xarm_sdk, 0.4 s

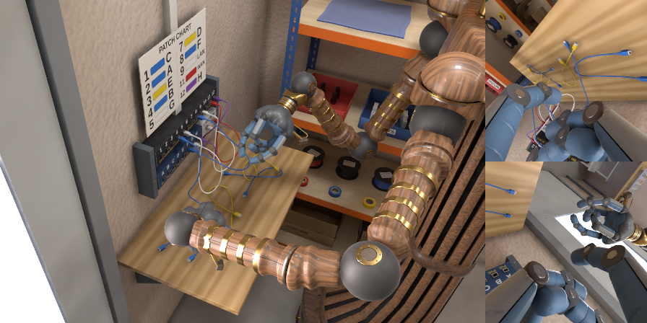R 547 243 378, 33 79 -52, 32 42 85, 0, tips 0 19 148, 22 0 179, 0 -23 111, -22 0 179. L 579 452 264, 2 -68 -73, -2 73 -68, 0, tips 0 -21 149, 22 0 179, 0 24 105, -22 0 179. Base. Camera 266 1226 1254, 22 -72 -66, -94 -34 5
right.set_servo_cartesian([547.2, 243.1, 377.9, 121.4, -6.4, 153.4])
right.set_gripper_position(0)
right.move_thumb(0.0, 19.5, 148.4)
right.move_index(22.3, -0.1, 179.1)
right.move_middle(0.1, -23.3, 110.7)
right.move_ring(-22.5, 0.2, 178.8)
left.set_servo_cartesian([578.7, 452.2, 263.9, -137.0, -0.3, -178.3])
left.set_gripper_position(0)
left.move_thumb(0.0, -20.6, 149.4)
left.move_index(21.9, 0.0, 178.8)
left.move_middle(0.0, 24.1, 104.9)
left.move_ring(-22.1, -0.2, 178.8)
base.move(0.0, 0.0, 0.0)

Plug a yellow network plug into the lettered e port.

right.set_servo_cartesian([530.6, 219.0, 356.1, 132.0, -14.0, 139.1])
right.move_thumb(0.0, 26.5, 141.4)
right.move_index(21.9, -0.1, 178.9)
right.move_middle(0.1, -25.6, 113.5)
right.move_ring(-22.0, 0.2, 179.3)
left.set_servo_cartesian([578.8, 452.2, 263.9, -137.0, -0.3, -178.3])
left.move_thumb(0.0, -25.7, 141.5)
left.move_index(21.9, 0.0, 179.1)
left.move_middle(0.0, 25.4, 111.3)
left.move_ring(-22.6, -0.2, 179.2)
